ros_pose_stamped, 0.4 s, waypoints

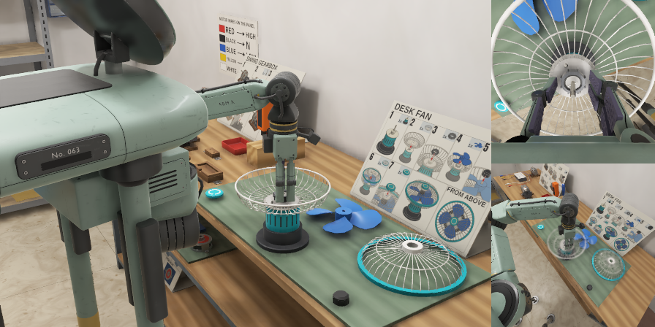R 588 57 148, 0 0 -100, -57 -82 0, 55. Base. Camera -253 -829 704, 59 72 -37, 77 -64 -2
pose: {position: {x: 0.5877, y: 0.0570, z: 0.1484}, orientation: {x: -0.954, y: 0.299, z: 0.000, w: 0.001}}
gripper: {position: 0.0554}
base: {forward: 0.0000, left: 0.0000, turn_left: 0.000}

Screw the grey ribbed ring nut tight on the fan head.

pose: {position: {x: 0.5876, y: 0.0568, z: 0.1494}, orientation: {x: -0.998, y: 0.062, z: 0.000, w: 0.001}}
base: {forward: 0.0001, left: -0.0004, turn_left: 0.000}
